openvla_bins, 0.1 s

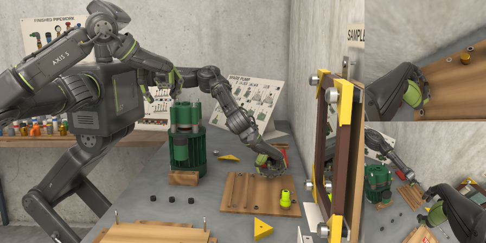R -53 -66 836, 15 87 47, 95 -25 17, 43, tips 15 18 124, 24 75 125, 6 76 126, -10 40 66, -21 39 60. L 297 189 1093, 5 97 25, -100 6 -3, 3, tips 18 -33 106, 19 -59 107, 7 -43 66, -10 -41 59, -21 -40 53. Base. Camera 487, -5 -97 -25

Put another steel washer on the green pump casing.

128 128 128 128 128 128 113 128 128 128 128 128 128 128 128 128 128 128 128 128 128 128 125 114 128 129 127 128 0 128 128 128 128 128 128 128 128 127 128 128 128 128 128 128 128 128 128
